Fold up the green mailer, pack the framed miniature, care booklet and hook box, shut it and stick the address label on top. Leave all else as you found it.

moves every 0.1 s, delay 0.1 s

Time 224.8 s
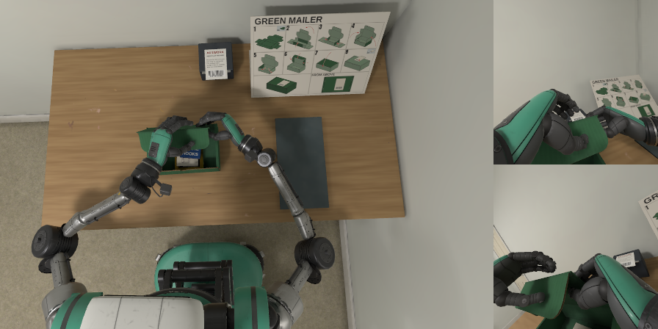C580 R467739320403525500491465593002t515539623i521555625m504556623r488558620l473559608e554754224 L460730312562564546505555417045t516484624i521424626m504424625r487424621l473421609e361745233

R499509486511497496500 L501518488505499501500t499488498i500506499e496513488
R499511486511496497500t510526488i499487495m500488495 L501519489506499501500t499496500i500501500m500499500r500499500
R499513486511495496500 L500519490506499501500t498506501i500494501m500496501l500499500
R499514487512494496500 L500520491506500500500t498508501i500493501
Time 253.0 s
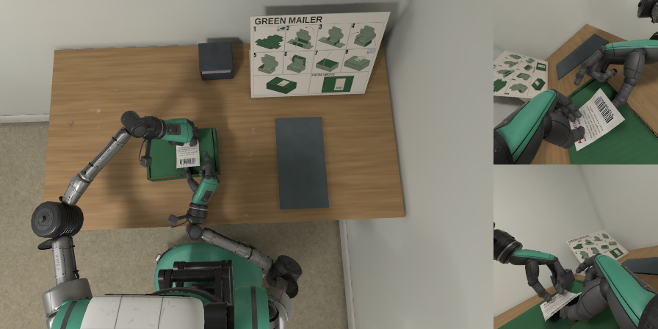C580 R462755297465525590576451543049t517503625i515591626m506543574r490540566l479539559e533777207 L452760313500600500401500489017t515469624i521437625m504437625r488436622l473435609e375721250

hold
L499501500
L499497498t500500501
Rt501499500 L500493494
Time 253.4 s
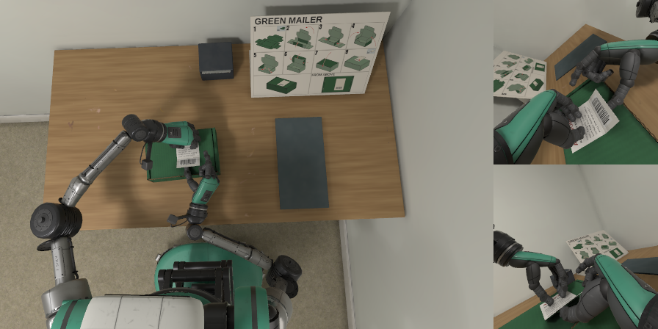C580 R462755298465525590576451543049t516503624i515591626m506543574r490540566l479539559e533777207 L452762312500600500401500489016t515469624i521438625m504437625r488436622l473435609e374722250

L501494489
L502499486e491498496
L501508490
L500513497
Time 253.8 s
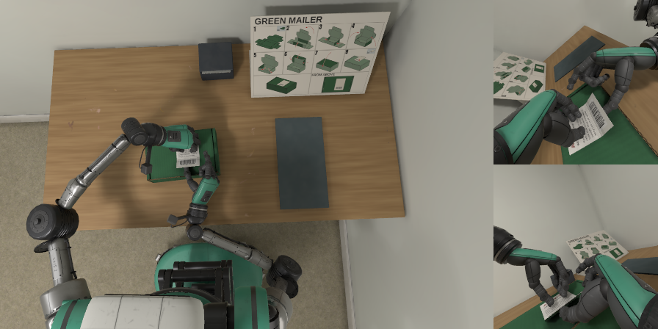C580 R462755297465525590576451543050t517502624i515591626m506543574r490540566l479539559e533777207 L453761308500600500401500489017t515469625i521438625m504437625r488436622l473435609e371721248

Rt500500501 L500511499
Lt499500500
L500509500
Rt501500500
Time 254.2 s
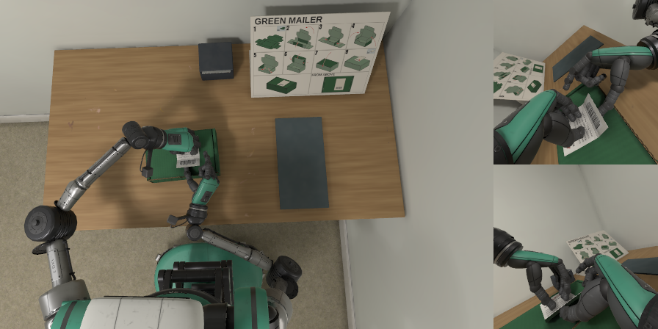C580 R462755297465525590576451543049t516503625i515591626m506543574r490540566l479539559e533777206 L453762307500600500401500489016t515469625i521438625m504437625r488436622l473435609e371722248

hold
hold
R501500496
R503499491
R503498487
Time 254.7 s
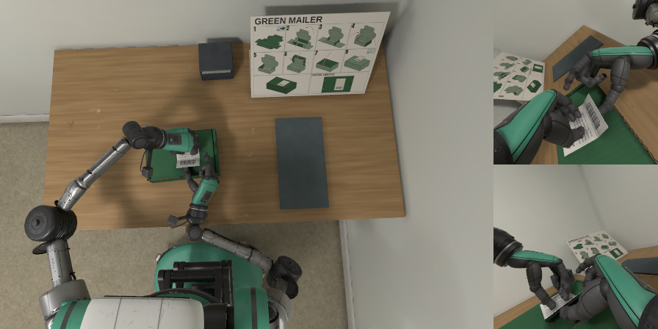C580 R462755297465525590576451543050t516502625i515591626m506543574r490540566l479539559e533777206 L453762307500600500401500489016t515469624i521438625m504437625r488436622l473435609e371722248

R504498485 Lt498501500
R503498484t504499499
R503500487t500499500 Lt496503500
R502500494t498500500 Lt495503500
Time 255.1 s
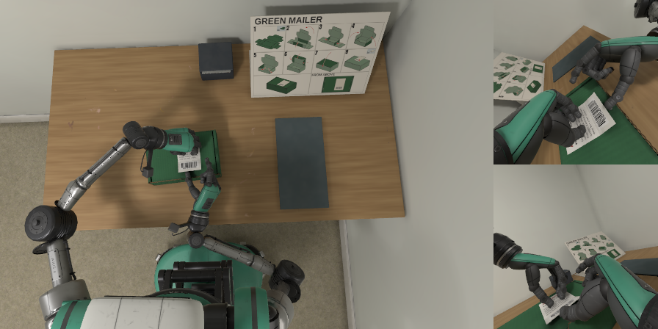C580 R463755291465525590576451543049t517503625i515591626m506543574r490540566l479539559e536777203 L453762306500600500401500489014t518467624i521438625m504438625r488436622l473435609e371722248

R501500499 Li500499500
Lt494503500m500498501
hold
Lt496503501
Lt499497500i500501500m500501500
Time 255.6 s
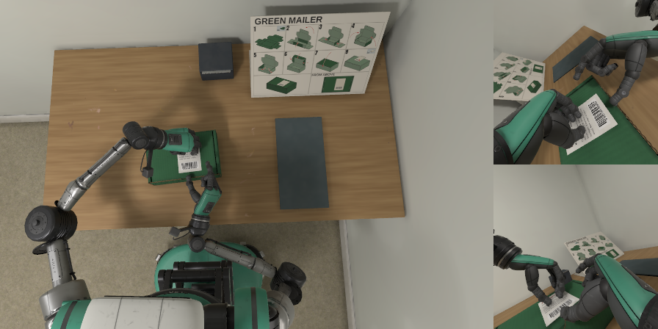C580 R464755289465525590576451543049t515503625i515591626m506543574r490540566l479539559e536777201 L453762306500600500401500489015t516468623i521438625m504438625r488436622l473435609e371722248

R499501502 Lt500493499i500504499
Lt500492498m500502500
hold
Lt499496499
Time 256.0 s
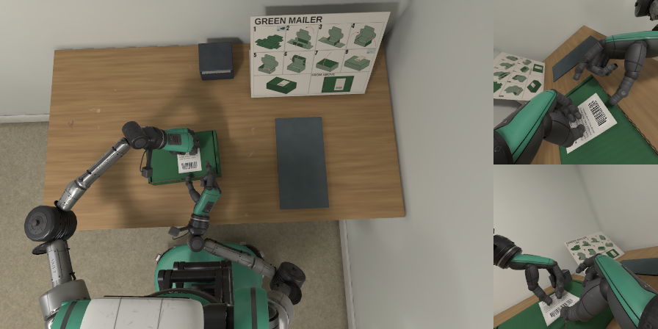C580 R463755289465525590576451543049t515503625i515591626m506543574r490540566l479539559e536777202 L452762307500600500401500489009t516465623i521441624m504439624r488436622l473435609e371722248

Lt499501501i500499501m500499501
Lt499504501i500497501
R505494502504504499500t500494500i500506500 Lt499505501i500496501
R515483504510510498500t500488500i500510500 Lm500497501
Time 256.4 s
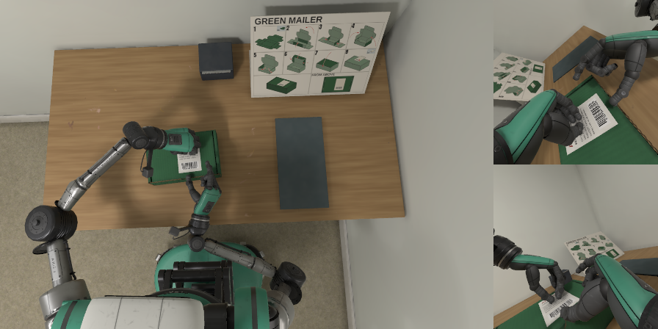C580 R464755289466525591576450542049t515503625i515591626m506543574r490540566l479539559e536777202 L453763307500600500401500489004t516461622i521443624m504441624r488436622l473435609e371722248

R525475506513514498500t500486498i500513498 L500503500t499506502i500496502
R530474508513515498500i500509498e501497509 L501496498500499501500
R534476510511515498500e505495510 L503491490500498500500
R538479511509514498500e508494508 L504491478i500498500m500499501
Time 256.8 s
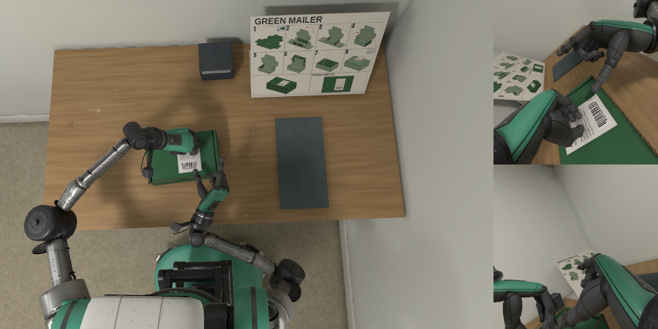C580 R475744292485509598580443518070t515489623i515603625m506543574r490540566l479539559e536777204 L453762306500600500401500488012t515466624i521439625m504438624r488436622l473435609e370722248

R540480511507513498500e510494506 L503497476t500503501i500498500m500499501
R540481511506513499500e510493505 L502504485
R540481512506513499500e510493506 L501508495t500502500
R540481513506512499500e510492507 L500509500
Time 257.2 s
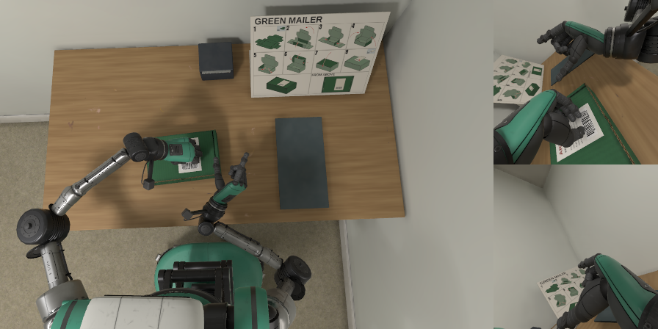C580 R492735297504499600580440496072t515488623i515606624m506543574r490540566l479539559e540774207 L454761298500600500401500487016t515469625i521437625m504437625r488436622l473435609e366722246

R531486510505510499500 L500507500
R515493504 L500502500
R504499501 L500499498
L500494496
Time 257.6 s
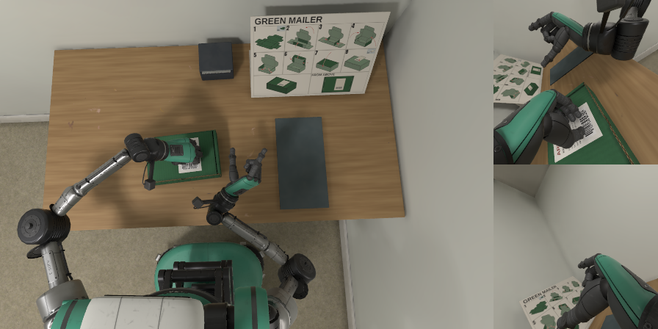C580 R503730300514493599578440484072t515488623i515606624m506543574r490540566l479539559e543772209 L454762298500600500401500487017t515469624i521437625m504437625r488436622l473435609e366722246

L501492491
L502495485
L502503486
L501510493
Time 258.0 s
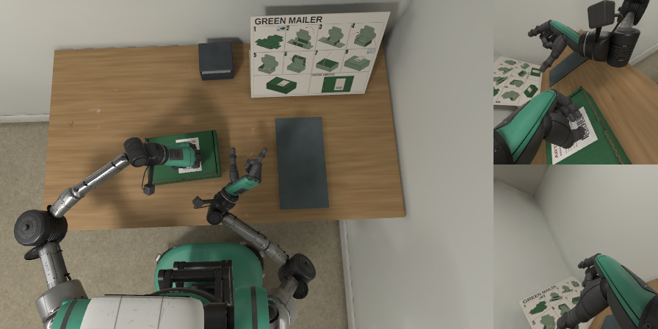C580 R503730300514493599578440484072t515488623i515606624m506543574r490540566l479539559e543772209 L455760294500600500401500487017t515469624i521437625m504437625r488436622l473435609e364722245

L500511499
L500506500
R500500500
hold
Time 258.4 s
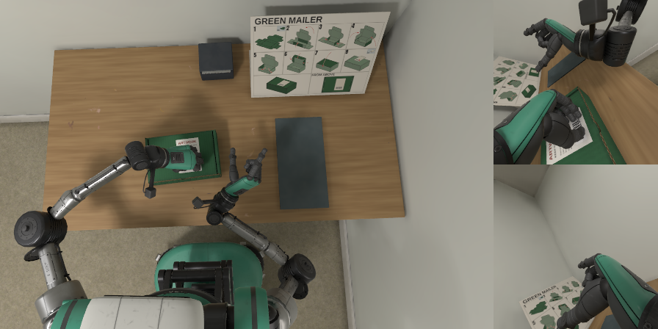C580 R503730300514493599578440484072t515488623i515606624m506543574r490540566l479539559e543772209 L455762293500600500401500487017t515469624i521437625m504438625r488436622l473435609e363723244

hold
Lt500499501
hold
R500499500
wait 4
Lt500500499
hold
hold
hold
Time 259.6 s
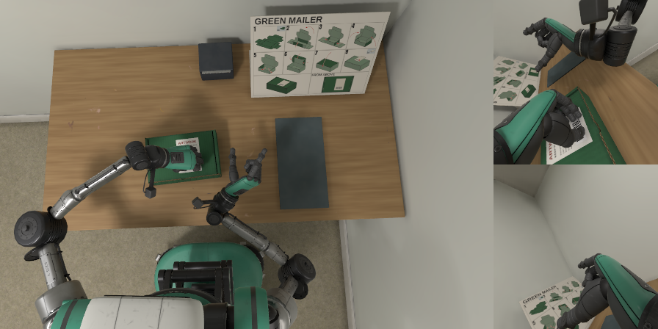C580 R503730300514493599578440484072t515488623i515606624m506543574r490540566l479539559e543772209 L455762293500600500401500487017t515469624i521437625m504438625r488436622l473435609e364723244

hold
hold
hold
hold
Lm500499500
hold
hold
Lt500499501
hold
hold
Lt500499500
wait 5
L500503500
L499491500t500506500i500494500m500495500r500495500l500494500
L496477501t500514500i500489500m500489500r500490500l500489500e498487501
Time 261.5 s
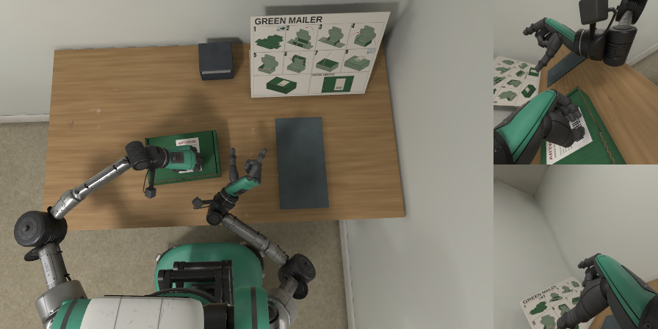C580 R503730300514493599578440484072t515488623i515606624m506543574r490540566l479539559e543772209 L455762293500600500401500487016t515469625i521437625m504437625r488436622l473435609e364723244

L485469501t500518500i500484500m500486500r500488500l500485500
L472472501t500518500i500483500m500485501r500484500l500483500
R500500499 L460477501t500517500i500482500m500483501r500486500l500486500
L452479503t500518500i500482500m500481500r500483500l500487498
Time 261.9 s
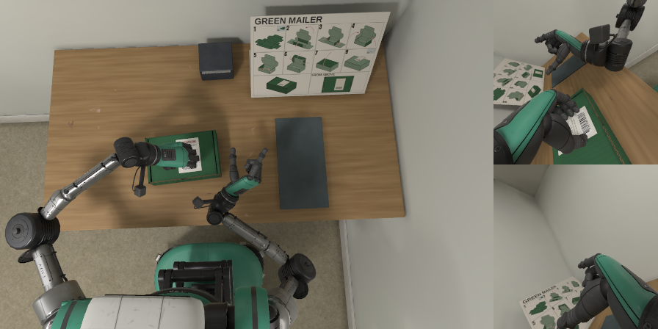C580 R504730300514493599578440484072t515488623i515606624m506543574r490540566l479539559e543772209 L449752293500600500401500487048t515485625i521422626m504423625r488423622l473419609e360718243

L448480503t501516500i500482500m500480499r500481500l500488496
L447481503t500516498i500487499m500482499r500483500l500489495e477491481
L447481503i500493499l500492496
L451482503i500496499r500493499l499493496
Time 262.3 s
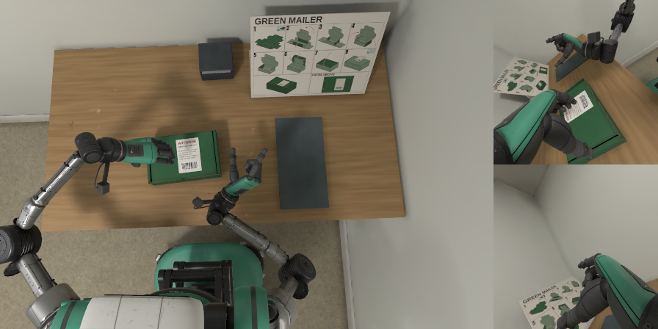C580 R504730300514493599578440484072t515488623i515606624m506543574r490540566l479539559e543772209 L428744295501600500401501487093t515506625i521398625m504399625r488401622l473402606e349716235

L469488502
hold
hold
L501500500500500501500r500499500
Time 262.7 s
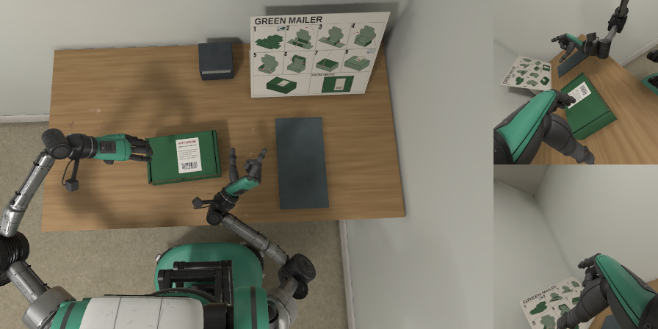C580 R503730300514493599578440484072t515488623i515606624m506543574r490540566l479539559e543772209 L414739295501600500401501487096t515512623i521396625m504394625r487394621l473399604e345714230

hold
hold
hold
hold
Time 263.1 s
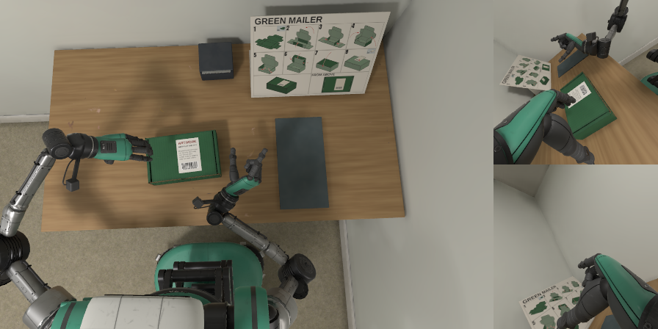C580 R503730300514493599578440484072t515488623i515606624m506543574r490540566l479539559e543772209 L414739295500600500401500487096t515512623i521396625m504394625r487393621l473398604e345714230

hold
hold
hold
hold
